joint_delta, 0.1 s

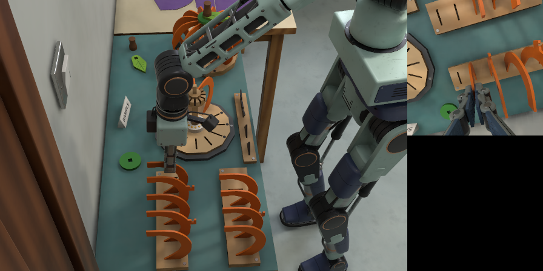R joints -43 53 -33 85 32 48 8, 577 201 934, 6 -2 -100, 13 99 -1, 3. Torso joints 441. Base. Camera 641 892 1848, -13 -63 -76, -98 19 1

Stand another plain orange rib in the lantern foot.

R496486494499492514505497 B500500500
